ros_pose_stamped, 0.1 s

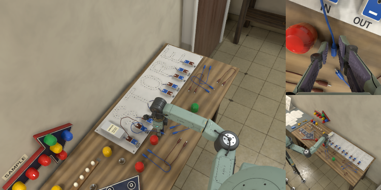R 661 -340 826, 1 0 -100, 34 -94 0, 21. Base. Camera 240 278 2102, 40 -48 -78, -83 -55 -8
pose: {position: {x: 0.6613, y: -0.3398, z: 0.8260}, orientation: {x: -0.985, y: -0.171, z: -0.004, w: 0.001}}
gripper: {position: 0.0205}
base: {forward: 0.0000, left: 0.0000, turn_left: 0.000}

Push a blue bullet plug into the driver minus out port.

pose: {position: {x: 0.6613, y: -0.3398, z: 0.8260}, orientation: {x: -0.985, y: -0.172, z: -0.005, w: 0.001}}
gripper: {position: 0.0102}
